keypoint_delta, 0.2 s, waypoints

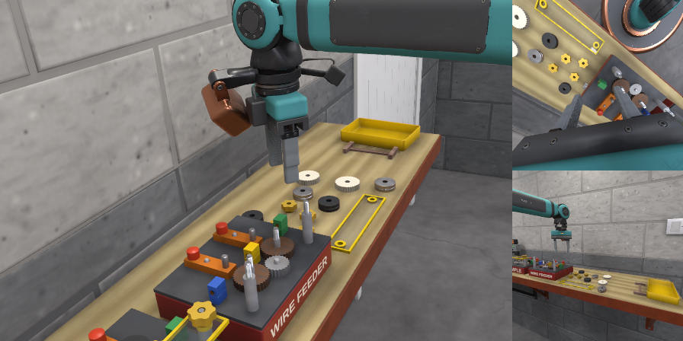R 14 306 668, 0 100 1, 31 1 -95, 58. Camera 1350, -4 42 91, 100 9 0

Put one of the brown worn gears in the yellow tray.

R489540447487500492512499502
